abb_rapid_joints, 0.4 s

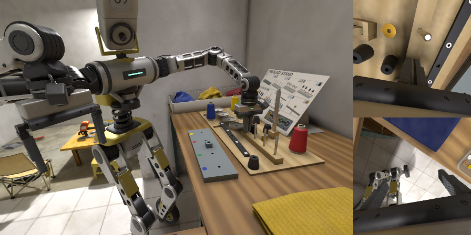R joints 146 84 -128 125 -75 102 -139, 310 -347 1037, 0 0 -100, 0 -100 0, 110. L joints 102 48 -124 88 -81 65 -8, 485 295 855, 0 0 -100, -70 -72 0, 7. Torso joints 397. Base. Camera 681 -445 1208, -60 72 -35, 79 61 -9
T_ROB_R: MoveAbsJ [146.1,84.3,-127.6,125.4,-75.3,102.0,-139.1], vmax, fine, tool0;
T_ROB_R: g_MoveTo 110.0;
T_ROB_L: MoveAbsJ [101.6,47.9,-124.1,88.0,-80.5,65.2,-8.5], vmax, fine, tool0;
T_ROB_L: g_MoveTo 6.9;
Set_torso [396.8];
Set_base [0.0,0.0,0.0];

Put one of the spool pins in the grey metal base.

T_ROB_R: MoveAbsJ [145.9,84.4,-127.7,125.5,-75.5,101.8,-139.1], vmax, fine, tool0;
T_ROB_L: MoveAbsJ [106.8,49.1,-123.6,89.7,-78.3,69.6,-8.8], vmax, fine, tool0;
T_ROB_L: g_MoveTo 0.4;
Set_torso [398.1];
Set_base [-0.1,0.0,0.0];
